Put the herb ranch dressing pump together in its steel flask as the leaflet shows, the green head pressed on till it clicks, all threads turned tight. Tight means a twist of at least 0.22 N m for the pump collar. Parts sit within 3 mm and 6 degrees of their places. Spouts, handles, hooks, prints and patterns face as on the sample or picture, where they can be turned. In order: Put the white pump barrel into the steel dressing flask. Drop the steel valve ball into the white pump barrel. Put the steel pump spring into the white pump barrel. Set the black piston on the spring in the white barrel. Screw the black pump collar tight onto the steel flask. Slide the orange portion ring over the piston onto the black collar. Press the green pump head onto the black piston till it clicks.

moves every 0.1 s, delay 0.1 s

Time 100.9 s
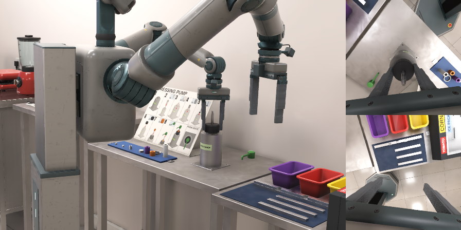C511 R575570627500600500539500408128e541476553 L545608753500600500400500496060e480513802

L499499500500551500500
L499499500500563500500e501508502
L499499500500570500500
L499499500500573500500
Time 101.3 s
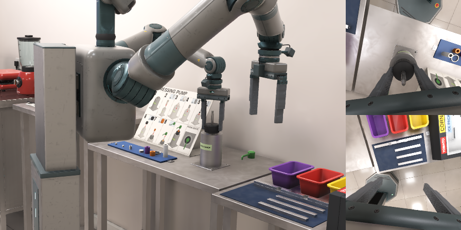C511 R575570627500600500539500408128e541476553 L545608753500600500415500553060e480515803

L499499500500574500500
L499499500500574500500e501509502
L499499500500574500500
L499499500500575500500
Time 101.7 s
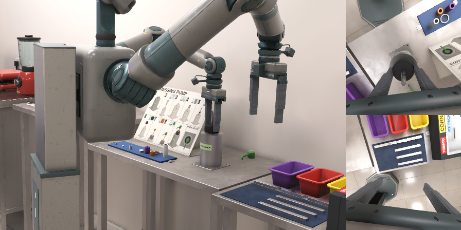C511 R575570627500600500539500408128e541476553 L545608753500600500477500597060e480518804

L499499500500575500500e500507502
L499499500500575500500
L499499500500575500500
L499500500500575500500
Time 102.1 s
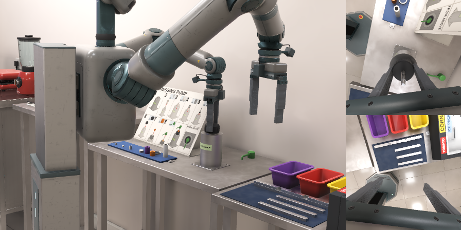C511 R575570627500600500539500408128e541476553 L545609753500600500554500584060e480520804

L499500500500575500500e501506501
L499500500500574500500
L499500500500574500500
L499500500500574500500
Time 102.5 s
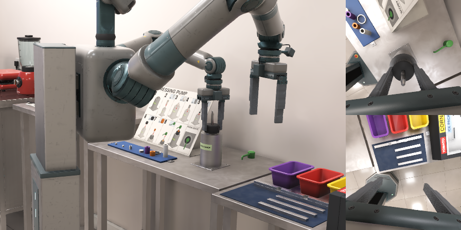C511 R575570627500600500539500408128e541476553 L545609753500600500598500521060e479522805

L499500500500575500500e501507501
L499500500500575500500
L499500500500575500500
L499500500500574500500e502506500
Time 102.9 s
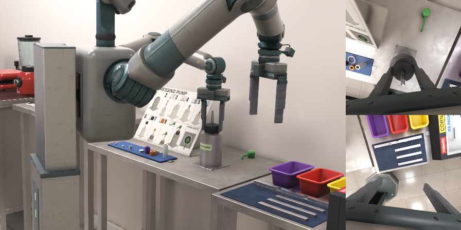C511 R575570627500600500539500408128e541476553 L545609753500600500584500445060e479525805

L499500500500571500500
L499500500500566500500
L499500500500556500500
L499499500500544500500
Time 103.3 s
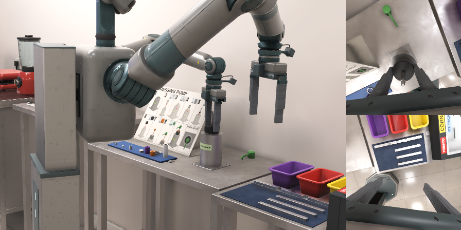C511 R575570627500600500539500408128e541476553 L545609753500600500527500404060e479526806

L499499500500528500500
hold
L499499500500508500500
hold
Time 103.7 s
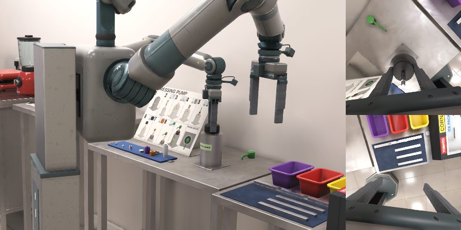C511 R575570627500600500539500408128e541476553 L545609753500600500506500400060e479527806

hold
hold
L499499500500503500516
hold
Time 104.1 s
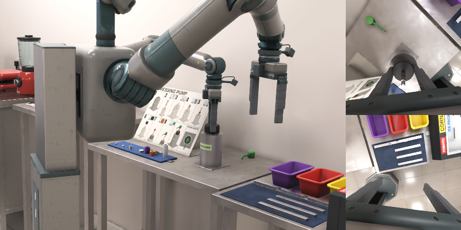C511 R575570627500600500539500408128e541476553 L545609753500600500504500400076e479527806

hold
hold
hold
L498494499e500494499
L499487499
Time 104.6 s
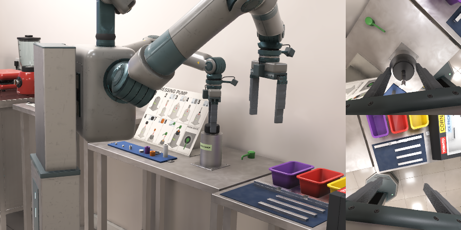C511 R575570627500600500539500408128e541476553 L545609753500600500502500400076e479527806

L499473500
L499459500
L499446500
L498439500500499500500e494470496
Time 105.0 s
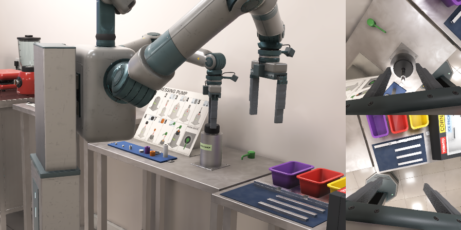C511 R575570627500600500539500408128e541476553 L545601753500600500502500400076e478521805

L495443501500494500500e493471496
L489453503500487500500e488475499
L477471508500478500500e478484506
L464488513500471500500
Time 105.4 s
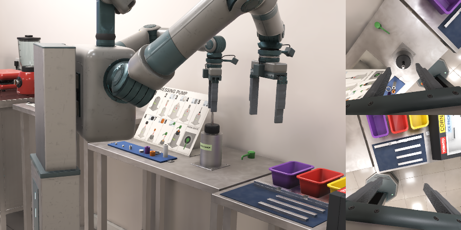C511 R575570627500600500539500408128e541476553 L543584754500600500510500400076e474513805

L452506517500463500500
L443520520500457500500
L440530521500452500500
L440535522500451500500e444518522
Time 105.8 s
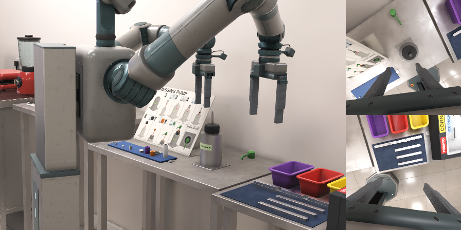C511 R575570627500600500539500408128e541476553 L530586759501600500547500412076e459515812

L441540521499450501500
L443541520499450501500
L444544519499450501500
L445545518500450500500
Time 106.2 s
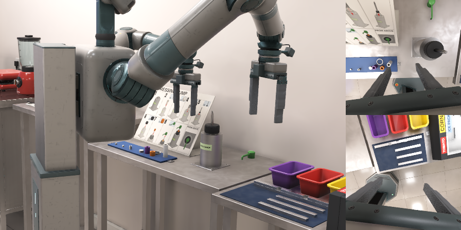C511 R575570627500600500539500408128e541476553 L512598766500600500585500447076e442523818

L446547518500449500500
L448549518500449500500e447531505
L450551517500450500500
L453553516500452500500
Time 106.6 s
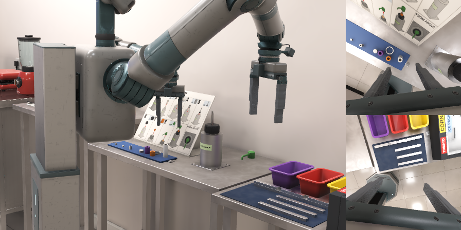C511 R575570627500600500539500408128e541476553 L496613772500600500600500499076e425533820

L461552513500462500500
L469549510500473500500
L481540506
L489529503
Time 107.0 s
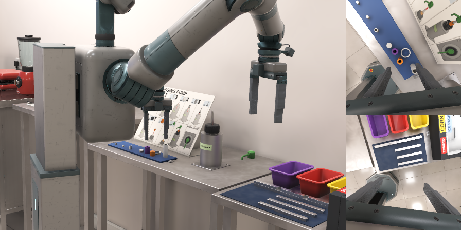C511 R575570627500600500539500408128e541476553 L484629777500600500593500538076e414541820

L496517500
L498508499
hold
hold
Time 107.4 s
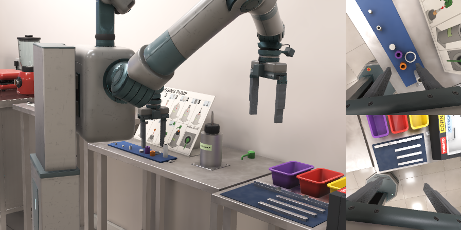C511 R575570627500600500539500408128e541476553 L483635777500600500591500541076e413542820

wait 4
L500499499
hold
hold
L500505499500500500467
L500512500
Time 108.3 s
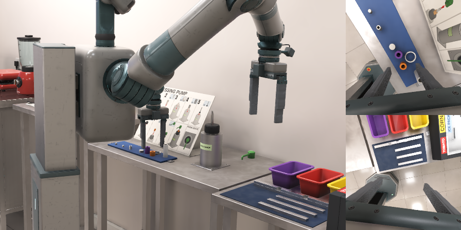C511 R575570627500600500539500408128e541476553 L483635777500600500591500541058e414542820

L499518500
L499519500e510502502
L499514499
L499507499500499500500
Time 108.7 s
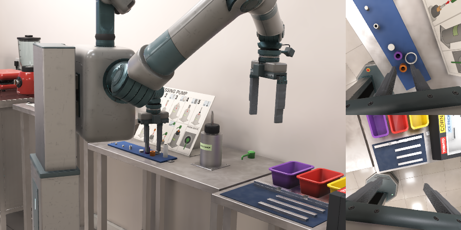C511 R575570627500600500539500408128e541476553 L483641777500600500591500541043e416543820

hold
hold
hold
L500499500500500500460
L500499500500500500460
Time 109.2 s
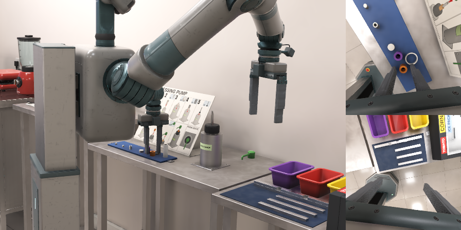C511 R575570627500600500539500408128e541476553 L482642777500600500591500541043e416543820

L500499500500500500460
hold
L499499499
hold
L499498499
L499493499
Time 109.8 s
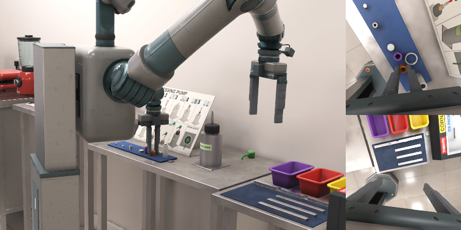C511 R575570627500600500539500408128e541476553 L483642777500600500591500541022e416543820

L499486499
L501471499
L505457497
L512443495
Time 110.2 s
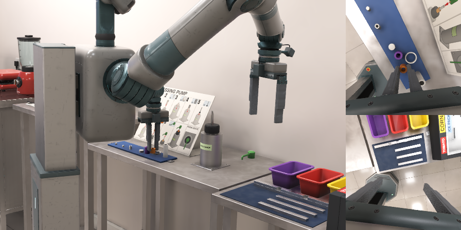C511 R575570627500600500539500408128e541476553 L483635777500600500591500541022e414542820

L520436491
L529434488e531471501
L536436485e543467500
L543439483e551462498
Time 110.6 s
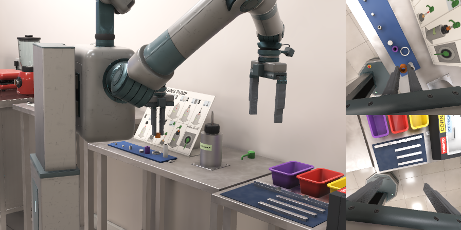C511 R575570627500600500539500408128e541476553 L491616774500600500591500541022e421534820

L548443481
L552447479
L555450478
L558454476
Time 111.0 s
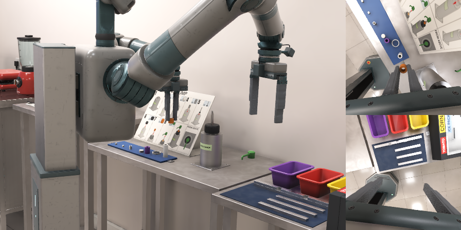C511 R575570627500600500539500408128e541476553 L506599768500600500591500542022e438523818

L560457476e564466480
L562460475
L563463475
L562467475
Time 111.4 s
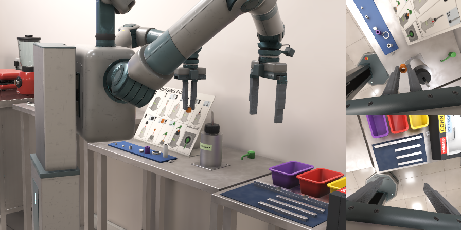C511 R575570627500600500539500408128e541476553 L525586761499600500591501542022e458513812

L559472477
L550481480
L539490484
L524500490
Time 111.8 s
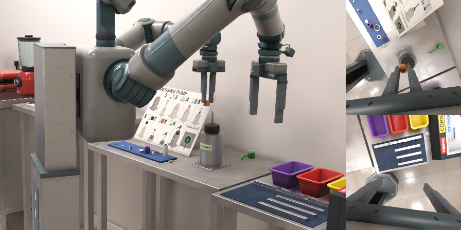C511 R575570627500600500539500408128e541476553 L542580754499600500591501541022e473508804

L512507495e514501493
L503508499
hold
L499502500
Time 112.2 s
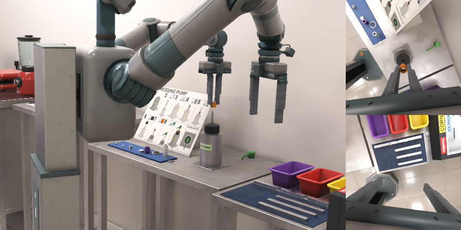C511 R575570627500600500539500408128e541476553 L545582753500600500591500541022e476508803

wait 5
L498499500
hold
hold
L498504500
L498509500
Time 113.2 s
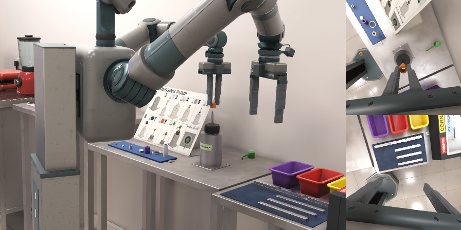C511 R575570627500600500539500408128e541476553 L545582753500600500591500541022e476509803

L498516501
L498520501
L498525500
L498527500
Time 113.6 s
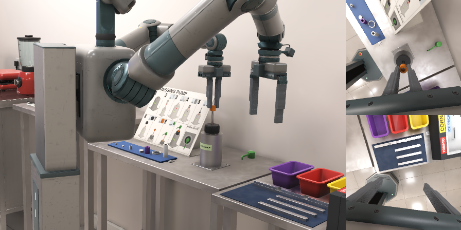C511 R575570627500600500539500408128e541476553 L545587753500600500591500541022e476512804

L499529500
L499530500
L500526500
L499520500
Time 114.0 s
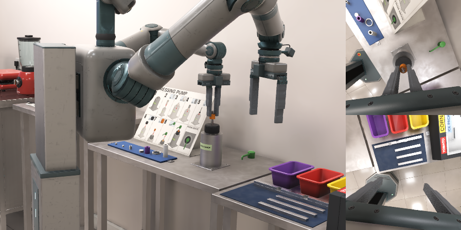C511 R575570627500600500539500408128e541476553 L545596753500600500591500541022e478517804

L499511500
Le503500498
hold
hold
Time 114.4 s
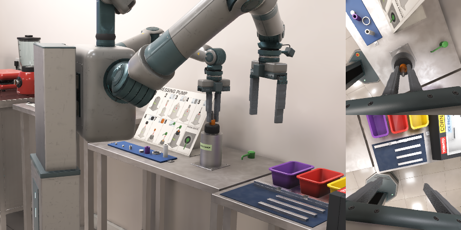C511 R575570627500600500539500408128e541476553 L545600753500600500591500541022e478517804

hold
hold
L499500500500501500533
hold
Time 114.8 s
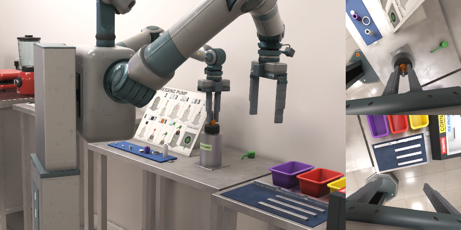C511 R575570627500600500539500408128e541476553 L545600753500600500591500541028e478517804

hold
hold
L499498499
L499493499
L499485499
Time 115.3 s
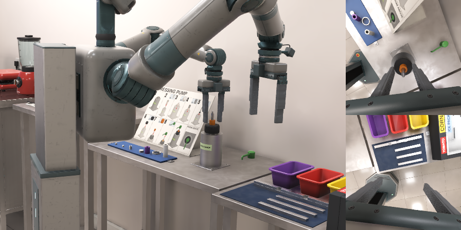C511 R575570627500600500539500408128e541476553 L545600753500600500591500541055e478517804

L499469500
L499455500
L501448502500504500500
L504449504501509500500
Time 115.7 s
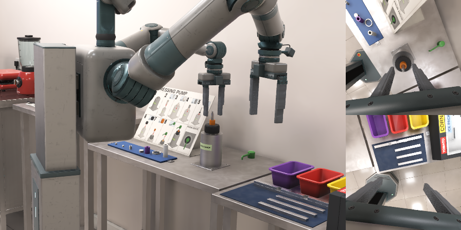C511 R575570627500600500539500408128e541476553 L545589753500600500592500540055e476512804

L511461508501513500500
L518476513501515500500e507492493
L527495519501518499500
L534511524501521499500
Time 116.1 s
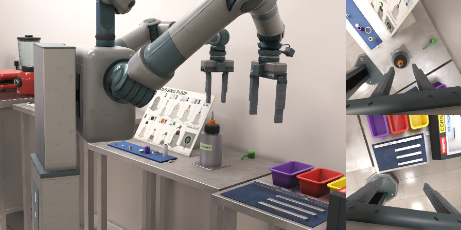C511 R575570627500600500539500408128e541476553 L550579757500600501597500526055e478509802

L538523527501523499500
L540531528501525499500
L539536527501526499500
L538539527501526499500
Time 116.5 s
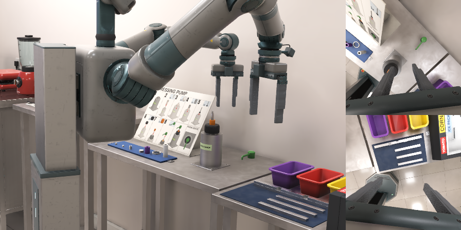C511 R575570627500600500539500408128e541476553 L562588765501600501600499501055e484516800

L536541526502526499500
L535542525502526499500e526527488
L535543525502526499500
L534544524502527499500
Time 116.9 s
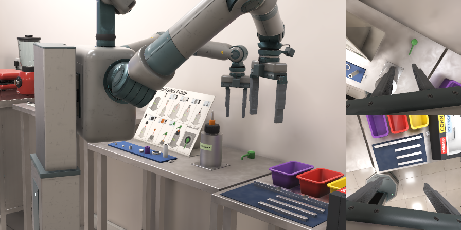C511 R575570627500600500539500408128e541476553 L574600773501600501596499473055e492525797

L533546523502527499500
L532546523502527499500
L532547522502526499500
L530548522502525499500
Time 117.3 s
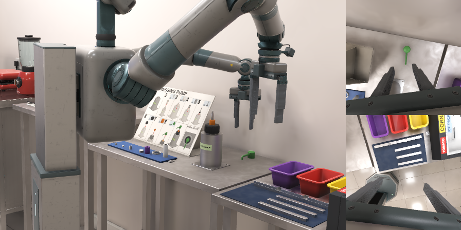C511 R575570627500600500539500408128e541476553 L584615780502600502585500447055e499534792

L528549519502521499500
L523547516501516499500
L516540511
L509531507501505499500
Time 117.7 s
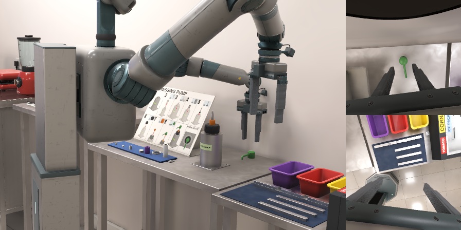C511 R575570627500600500539500408128e541476553 L592629785502600502573500432055e506545785

L503519503
hold
hold
hold
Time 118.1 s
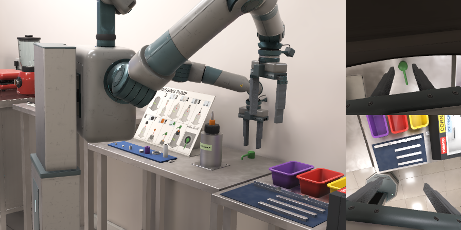C511 R575570627500600500539500408128e541476553 L593634786503600503572500430055e508548784

hold
L498503500
L498508500
L497516500
L498522500500500499500
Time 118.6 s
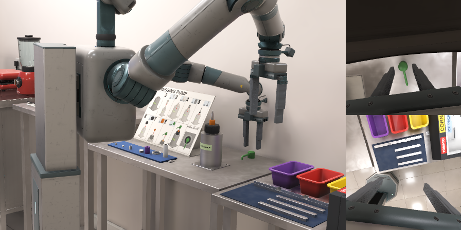C511 R575570627500600500539500408128e541476553 L593636786503600503572500430055e508550784

L498522500
L498519500
hold
L499505500
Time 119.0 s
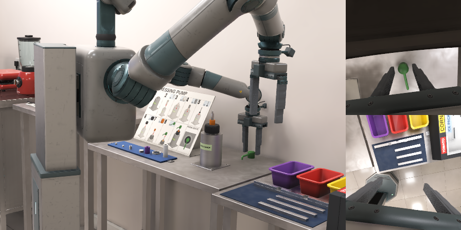C511 R575570627500600500539500408128e541476553 L593643786503600503572500430055e508553783

hold
hold
hold
L498499500500500500460
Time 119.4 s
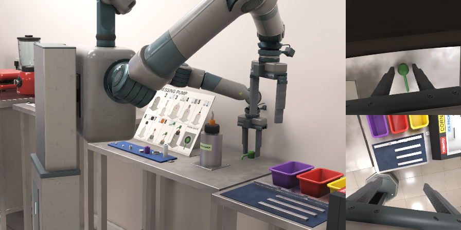C511 R575570627500600500539500408128e541476553 L593644786504600503572500430055e508554783

L498499500500500500460
L498499500500500500460
L499499500500500500490
L499499500500500500490
L499499500500500500490
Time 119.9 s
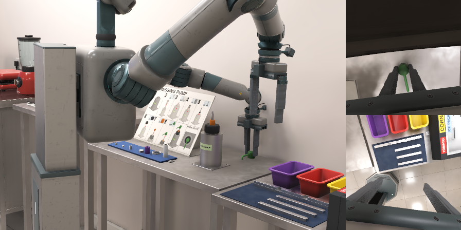C511 R575570627500600500539500408128e541476553 L593644786504600503572500430031e508554783

L499498500
L498493500
L498485500
L497470499
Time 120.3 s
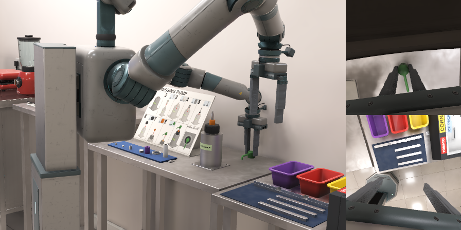C511 R575570627500600500539500408128e541476553 L593642786503600503572500430031e508553784

L496455497
L492441495500501500500
L487432492e487458513
L481428488499502500500
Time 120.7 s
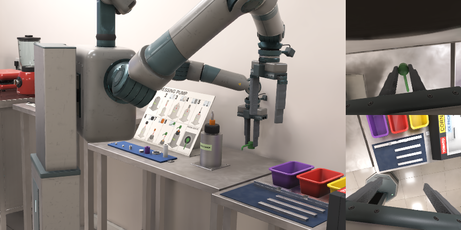C511 R575570627500600500539500408128e541476553 L591627785504600504571500430031e505544787

L476427485
L470430481499502501500
L466433478500502501500
L461436475
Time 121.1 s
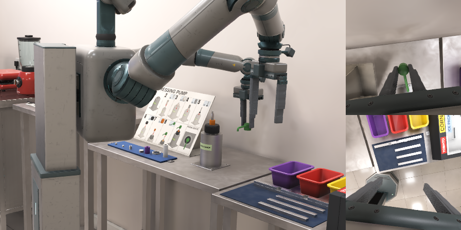C511 R575570627500600500539500408128e541476553 L584606780504600503570499429031e497530794

L458439472500502501500
L454443469e470466514
L450448467499502501500e471467512
L447453465
